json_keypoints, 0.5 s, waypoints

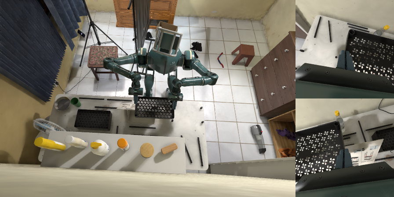R 497 -235 338, 64 0 -77, 1 -100 0, 2. L 525 73 336, 64 1 -77, 1 -100 0, 3. Base. Camera 985 -136 1582, -39 0 -92, -5 100 2
{"right": {"points": [420.5, -235.6, 430.7, 496.8, -223.9, 338.1, 496.9, -246.3, 338.2]}, "left": {"points": [447.6, 72.3, 427.5, 524.7, 61.8, 335.5, 524.6, 84.4, 335.6]}, "base": [0.0, 0.0, 0.000]}

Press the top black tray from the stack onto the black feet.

{"right": {"points": [419.6, -234.8, 431.0, 496.1, -225.0, 338.5, 496.2, -245.1, 338.6]}, "left": {"points": [446.5, 72.7, 427.1, 524.3, 64.0, 335.6, 524.2, 84.0, 335.8]}, "base": [-21.5, 49.4, 0.000]}
